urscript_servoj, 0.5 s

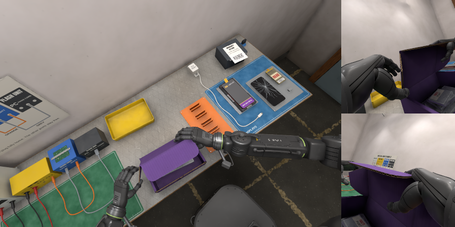R joints 4 34 -38 109 -32 -5 85, 479 -41 156, 47 67 -58, 69 14 71, 46, tips 13 12 104, 19 74 104, 3 67 105, -11 67 102, -23 69 92. L joints 32 52 -62 83 0 37 75, 512 154 137, 18 -79 -59, -60 39 -70, 43, tips 13 -12 104, 17 -69 105, 3 -67 105, -11 -67 102, -23 -69 92. Torso joints 832. Base. Camera 341 45 808, 37 -20 -91, -67 -73 -11
servoj([0.0730, 0.5909, -0.6683, 1.9095, -0.5620, -0.0804, 1.4755]) # right
rq_move(109) # right
set_thumb([0.013, 0.012, 0.104]) # right
set_index([0.019, 0.074, 0.104]) # right
set_middle([0.003, 0.067, 0.105]) # right
set_ring([-0.011, 0.067, 0.102]) # right
set_little([-0.023, 0.069, 0.092]) # right
servoj([0.5612, 0.9138, -1.0908, 1.4401, -0.0024, 0.6444, 1.3174]) # left
rq_move(120) # left
set_thumb([0.013, -0.012, 0.104]) # left
set_index([0.017, -0.069, 0.105]) # left
set_middle([0.003, -0.067, 0.105]) # left
set_ring([-0.011, -0.067, 0.102]) # left
set_little([-0.023, -0.069, 0.092]) # left
set_torso([0.832])
set_base([0.000, 0.000, 0.0000])

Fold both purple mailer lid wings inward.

servoj([0.0746, 0.5886, -0.6671, 1.9103, -0.5689, -0.0808, 1.4771]) # right
rq_move(129) # right
set_thumb([0.013, 0.011, 0.104]) # right
set_index([0.017, 0.058, 0.105]) # right
set_middle([0.003, 0.068, 0.105]) # right
set_ring([-0.011, 0.069, 0.102]) # right
servoj([0.5811, 0.9222, -1.1037, 1.4530, -0.0138, 0.6229, 1.3529]) # left
rq_move(125) # left
set_index([0.018, -0.066, 0.106]) # left
set_middle([0.003, -0.066, 0.105]) # left
set_little([-0.024, -0.068, 0.092]) # left
set_torso([0.830])
set_base([0.000, 0.000, 0.0002])
